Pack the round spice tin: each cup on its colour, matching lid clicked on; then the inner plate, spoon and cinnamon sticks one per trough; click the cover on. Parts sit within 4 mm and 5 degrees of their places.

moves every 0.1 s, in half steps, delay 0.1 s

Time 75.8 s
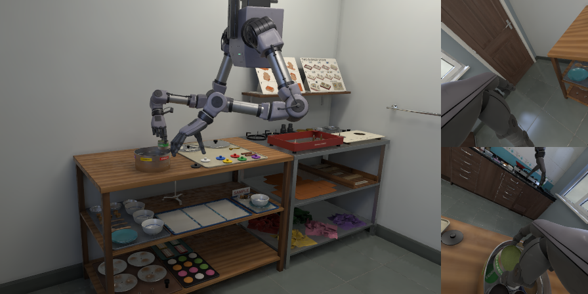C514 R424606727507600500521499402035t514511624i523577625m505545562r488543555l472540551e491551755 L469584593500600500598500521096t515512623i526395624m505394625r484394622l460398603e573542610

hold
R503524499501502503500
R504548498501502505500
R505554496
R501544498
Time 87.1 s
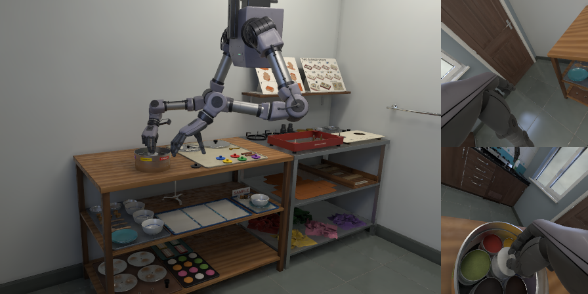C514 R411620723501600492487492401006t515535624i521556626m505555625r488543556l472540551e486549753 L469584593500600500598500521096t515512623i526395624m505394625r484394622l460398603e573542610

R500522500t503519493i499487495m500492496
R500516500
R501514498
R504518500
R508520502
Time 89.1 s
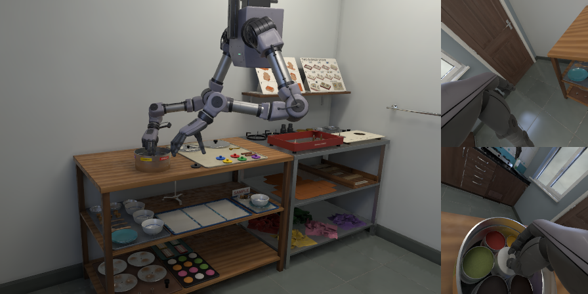C514 R411623723501600492487492401006t515535624i521557626m505555625r488543556l472540551e485549753 L469584593500600500598500521096t515512623i526395624m505394625r484394622l460398603e573542610

R498514499t500499500
R500510500t500501500
Rt500501500i500500499
Rt500499500i500502500m500503500
R500498500t500495500i501507500m500508500r500499502l500499502
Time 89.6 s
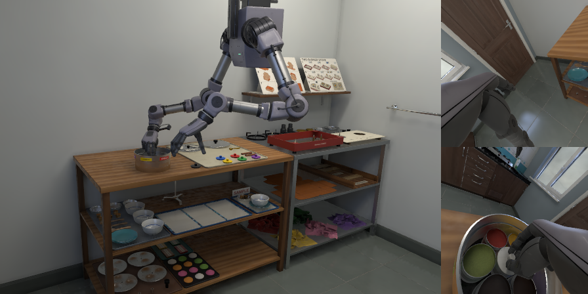C514 R410626723501600492487492401009t515533624i521559626m505556625r488543556l472540551e483548752 L469584593500600500598500521096t515512623i526395624m505394625r484394622l460398603e573542610

R500494500t500493500i501509500m500510500r500498506l500499504
R500474500t500495500i500505499m500506500r500497507l500499504
R503450502500498500500t500499500i500500499m500501500r500498506l500499505
R521432512500490500500t500502500i500498500r500499504l500499504
R543430522500482500500t500499500i500502500m500502500r500500503l500499504
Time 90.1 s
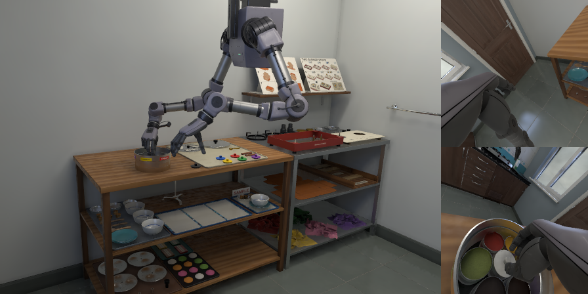C514 R411620723501600492487492401024t515527624i522566625m505565625r489540563l473539555e486549753 L469584593500600500598500521096t515512623i526395624m505394625r484394622l460398603e573542610

R570458535501480498500
R590492544501480498500i500502500
R600512550500478500500
R602518551500478500500
R597518548500480500500
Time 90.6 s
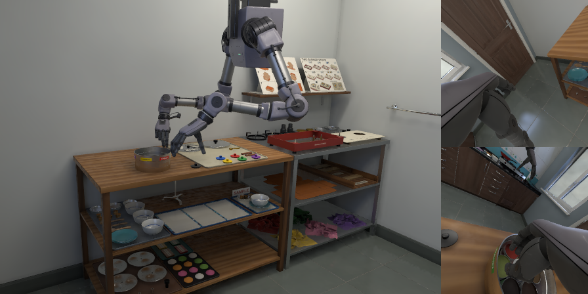C514 R430612732501600493505493400026t515526624i522568625m505567625r489540566l473538559e503552766 L469584593500600500598500521096t515512623i526395624m505394625r484394622l460398603e573542610

R597518548501480498500
R599518549503478499500
R597518548502478501500
R599518549500478500500
R596516550500480500500
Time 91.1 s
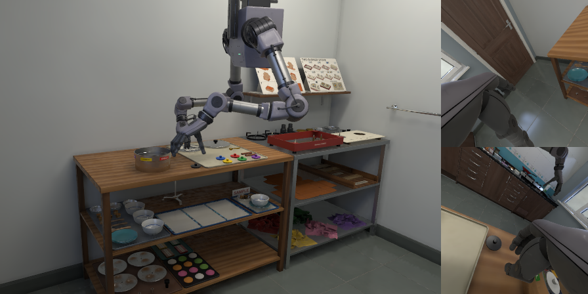C514 R457616746502600495525495403026t515526624i522568625m505567625r489540566l473538559e523548781 L469584593500600500598500521096t515512623i526395624m505394625r484394622l460398603e573542610

R599518549500480500500
R597518548500480500500
R599518549500478500500
R597518548502480501500
R592526545502480501500
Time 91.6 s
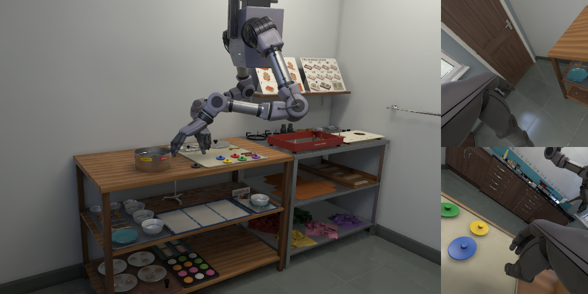C514 R483621759502600495543495410026t515526624i522568625m505567625r489540566l473538559e539538794 L469584593500600500598500521096t515512623i526395624m505394625r484394622l460398603e573542610

R582534542500480500500
R559538529500486500500
R540538518500490500500
R518522508501494498500
hold
